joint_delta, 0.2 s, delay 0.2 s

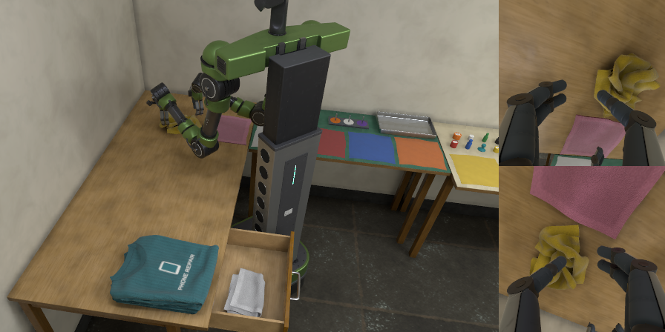R joints -38 24 90 -32 -80 -137, 578 80 906, 9 -1 -100, -98 16 -9, 45, tips 0 -32 146, 12 31 146, -12 31 147. L joints 12 10 110 28 -83 146, 572 267 908, 8 -5 -100, 88 -46 9, 45, tips 0 32 146, 12 -30 147, -12 -30 147. Torso joints 608. Base. Camera -1107 917 2113, 61 -44 -65, -55 -83 5

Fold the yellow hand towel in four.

R514503468500526510494t500505499i500497499m500497499 L514520458583471396494t500495499i500503500m500503500
